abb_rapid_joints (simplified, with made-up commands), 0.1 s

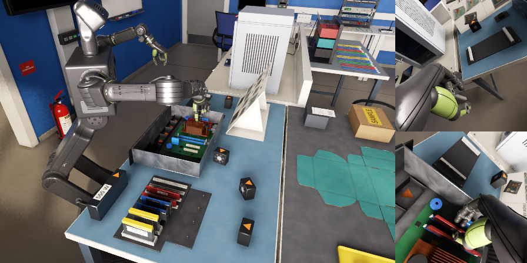R joints 102 32 -116 97 98 -41 1, 491 -65 57, -6 -12 -99, 49 86 -13, 14, tips 15 32 124, 23 61 125, 6 61 126, -10 41 64, -22 40 58. L joints 118 104 -96 125 92 -74 8, 349 401 193, 0 0 -100, -96 26 0, 15, tips 15 -26 124, 15 -68 125, 6 -43 74, -10 -40 66, -21 -39 59. Torso joints 413. Base. Camera 225 -1188 745, 19 81 -56, 98 -21 3
T_ROB_R: MoveAbsJ [102.3,32.4,-115.6,97.4,97.5,-40.7,1.1], v10, fine, tool0;
T_ROB_R: g_MoveTo 14.0;
T_ROB_R: Set_thumb [14.8,32.1,124.3];
T_ROB_R: Set_index [23.4,61.1,125.0];
T_ROB_R: Set_middle [6.2,61.1,125.5];
T_ROB_R: Set_ring [-10.3,41.0,63.9];
T_ROB_R: Set_little [-22.0,39.5,58.1];
T_ROB_L: MoveAbsJ [117.7,103.5,-96.1,125.5,91.8,-74.0,8.1], v10, fine, tool0;
T_ROB_L: g_MoveTo 14.5;
T_ROB_L: Set_thumb [15.1,-26.1,124.3];
T_ROB_L: Set_index [15.1,-67.8,125.3];
T_ROB_L: Set_middle [6.5,-43.4,73.7];
T_ROB_L: Set_ring [-9.6,-39.9,65.6];
T_ROB_L: Set_little [-21.4,-39.2,59.1];
Set_torso [412.9];
Set_base [0.0,0.0,0.0];

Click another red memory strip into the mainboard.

T_ROB_R: MoveAbsJ [104.2,34.6,-114.5,99.3,98.8,-42.8,0.5], v150, fine, tool0;
T_ROB_R: g_MoveTo 14.3;
T_ROB_R: Set_thumb [14.8,32.1,125.3];
T_ROB_R: Set_index [23.5,61.0,125.0];
T_ROB_R: Set_middle [6.2,60.1,125.5];
T_ROB_R: Set_ring [-10.3,41.0,65.5];
T_ROB_R: Set_little [-21.0,39.5,59.1];
T_ROB_L: g_MoveTo 14.3;
T_ROB_L: Set_thumb [15.2,-25.4,124.7];
T_ROB_L: Set_index [15.4,-67.3,125.0];
T_ROB_L: Set_middle [6.3,-43.0,73.1];
T_ROB_L: Set_ring [-9.6,-40.0,65.8];
T_ROB_L: Set_little [-20.9,-39.0,58.3];
